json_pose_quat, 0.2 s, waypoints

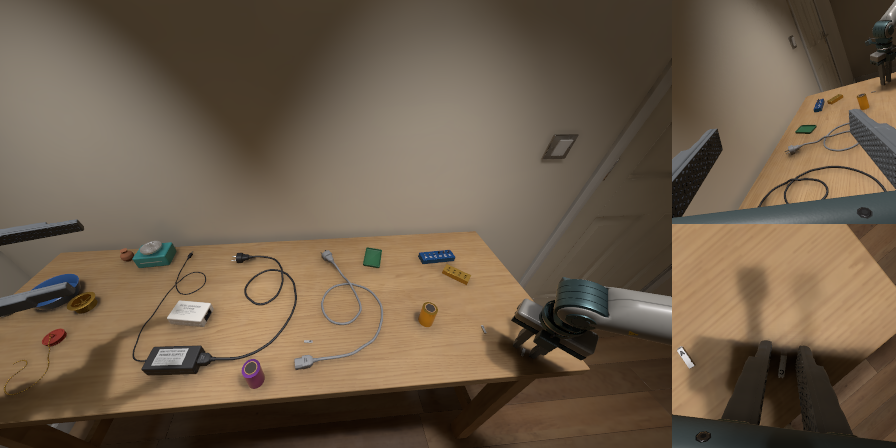R 399 -525 815, 16 -18 -97, -76 -65 0, 26. L 497 426 1144, 37 -93 -7, -91 -34 -25, 128. Base. Camera 139 -8 1452, 79 -8 -61, -10 -99 0
{"right": {"position": [0.399, -0.525, 0.815], "rotation": [0.051, 0.901, -0.418, 0.110], "gripper": 0.026}, "left": {"position": [0.497, 0.426, 1.144], "rotation": [0.307, 0.548, -0.485, 0.609], "gripper": 0.128}, "base": [0.000, 0.000, 0.000]}

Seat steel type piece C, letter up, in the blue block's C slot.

{"right": {"position": [0.399, -0.526, 0.812], "rotation": [0.053, 0.901, -0.416, 0.110], "gripper": 0.000}, "base": [0.000, -0.001, 0.000]}
